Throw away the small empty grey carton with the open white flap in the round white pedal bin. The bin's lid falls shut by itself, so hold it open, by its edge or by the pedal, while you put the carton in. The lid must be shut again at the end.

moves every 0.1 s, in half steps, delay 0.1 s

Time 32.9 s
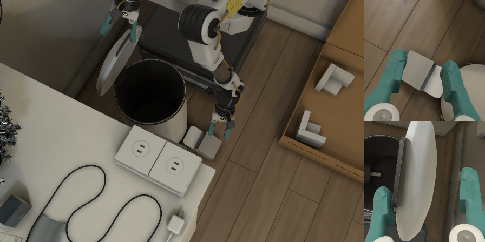C569 R446738404465582454406467512072e467662498 L520830361484582445401489512038e504714396

L496534522514466511500
L495532519514468511500
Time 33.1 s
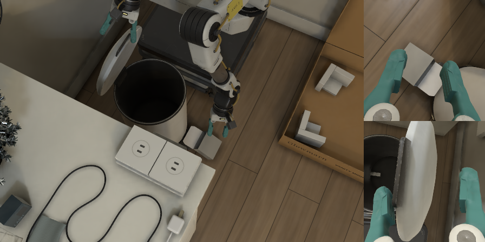C569 R446738404465582454406467512072e467662498 L520834363488585448401485499038e504715395

L494534521514466512500
L496534522514466512500e519516483
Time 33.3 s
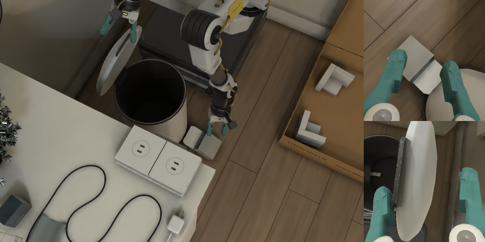C569 R446738404465582454406467512072e467662498 L519838366490587451403481486038e505717394

L494534521514466511500e523516482
L492534523514468511500e516520486
